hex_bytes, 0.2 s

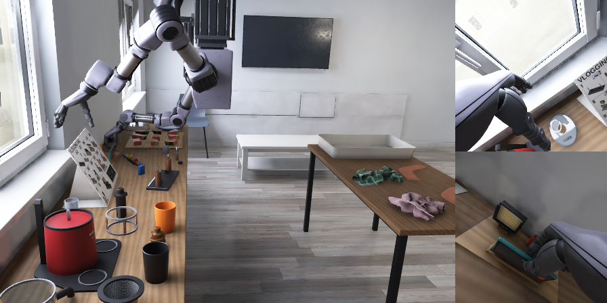R -669 667 2277, 0 100 0, -99 0 -13, 5, tips 15 35 125, 21 55 126, 5 55 126, -11 40 66, -27 37 60. L -559 337 1461, 0 100 0, 100 0 8, 96, tips 15 12 123, 26 -105 124, 5 -106 125, -16 -106 122, -40 -102 103. Base. Camera 743, 1 28 96, 100 -3 0

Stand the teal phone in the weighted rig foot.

8008017D8800800800FFF8148DB78D7F879A7D28007987BE8008007ED8008007F3800800800800800800000800800800800800800800800800800800800800800800800800800
